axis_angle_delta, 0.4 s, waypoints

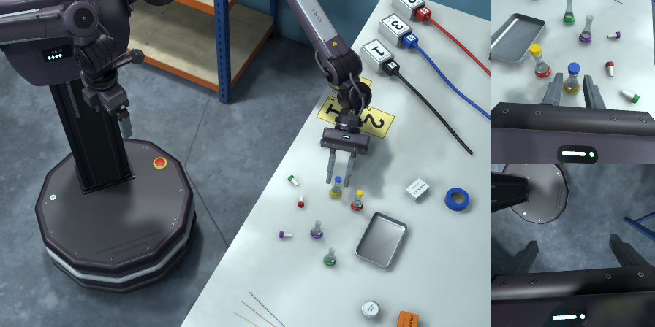R 303 37 247, -1 0 -100, 95 31 -1, 110. L 532 506 44, 67 -47 -57, -57 -82 0, 31. Camera 1343 -44 1527, -52 20 -83, 37 93 -1

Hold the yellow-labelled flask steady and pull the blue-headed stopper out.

right position: 0.0 0.0 0.0
left position: 0.0 0.0 0.0; rotation: -0.65 0.76 -0.04 0.1; gripper: 0.0
